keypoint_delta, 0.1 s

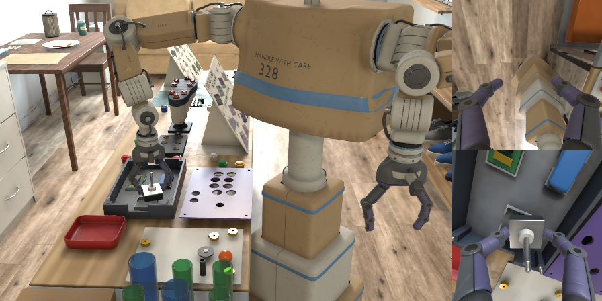R -231 689 1212, -1 100 2, 94 0 33, 47, tips 0 -33 146, 0 30 146. L 323 536 785, 0 100 0, -100 0 -2, 78, tips 0 48 146, 0 -47 147. Base. Camera 749, -1 43 90, 100 2 0

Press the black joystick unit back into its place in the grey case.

R493498504515500500490500479t500534487i500452476 L500500500496500500505500500t500500500i500499500 B500500500
